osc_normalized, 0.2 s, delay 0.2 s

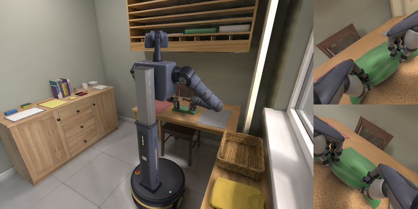R 481 -86 76, 6 22 -97, 95 28 12, 6, tips 15 36 126, 22 57 127, 4 57 127, -13 50 123, -27 50 109. L 466 46 75, 11 -20 -97, -99 7 -12, 5, tips 15 -33 125, 21 -53 126, 3 -52 126, -13 -48 122, -28 -49 109. Base. Camera -924 -710 788, 74 55 -39, 59 -81 -3

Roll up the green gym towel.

[0.042, -0.003, 0.050, -0.017, 0.152, 0.002, 1.00, 0.000, 0.000, 0.000, 0.000, 0.000, 0.000, 0.000, 0.000, 0.000, 0.000, 0.000, 0.000, 0.000, 0.000, 0.000, 0.043, 0.002, 0.047, -0.016, 0.155, -0.001, 1.00, 0.000, 0.000, 0.000, 0.000, 0.000, 0.000, 0.000, 0.000, 0.000, 0.000, 0.000, 0.000, 0.000, 0.000, 0.000, 0.000, 0.000, 0.000]
